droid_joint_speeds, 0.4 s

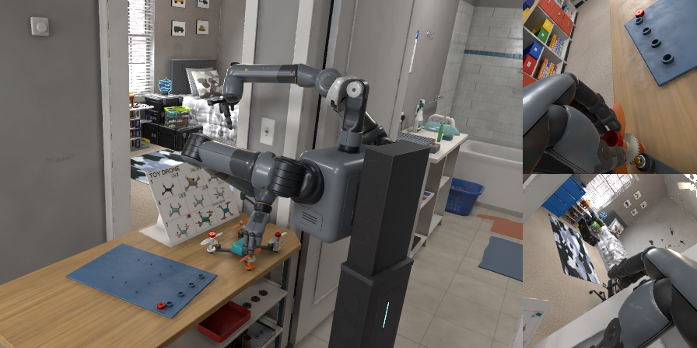R joints 142 21 -134 58 -75 70 -110, 686 -26 470, 24 -36 -90, 86 -36 37, 96, tips 17 -13 122, 29 106 123, 6 107 125, -18 107 121. L joints 88 43 -108 110 -80 89 25, 316 119 87, 3 -1 -100, 57 -82 2, 17, tips 17 -28 124, 25 -61 125, 6 -63 124, -14 -42 56. Torso joints 634. Base. Camera -689 1024 828, 70 -64 -32, -65 -75 8

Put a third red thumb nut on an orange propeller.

[0.00, 0.00, 0.00, -0.01, 0.00, 0.00, 0.00, 0.00, 0.000, 0.000, 0.000, 0.000, 0.000, 0.000, 0.000, 0.000, 0.000, 0.000, 0.000, 0.000, 0.36, -0.28, -0.20, 0.52, -0.88, 0.02, -1.02, 0.97, 0.000, 0.000, 0.000, 0.000, 0.000, 0.000, 0.000, 0.000, 0.000, 0.000, 0.000, 0.000, -0.001, 0.000, 0.000, 0.000]
